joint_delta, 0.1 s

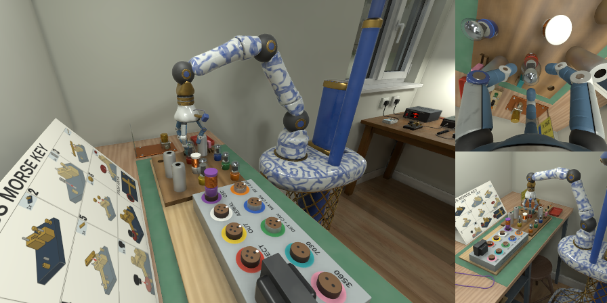R joints 17 26 19 86 -9 70 3, 545 -27 117, -1 -1 -100, 100 1 -1, 54, tips 0 -35 146, 30 18 147, -30 18 147. Torso joints 577. Base. Camera 698 700 434, -36 -82 -44, -92 39 1

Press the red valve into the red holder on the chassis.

R499508497519497472503491t500504500i495497500m505497500 B500500500
